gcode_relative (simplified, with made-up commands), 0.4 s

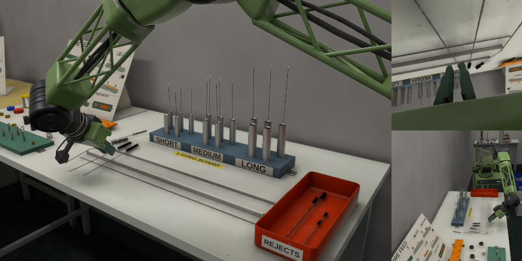R 1043 -90 820, -1 -71 -71, 100 -1 0, 14. Base. Camera 401 610 1206, 45 -83 -33, -88 -47 -1

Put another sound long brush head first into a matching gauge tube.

G91 G1 X-2.1 Y-0.2 Z-24.6 A0.0 B0.0 C1.3 S14.0
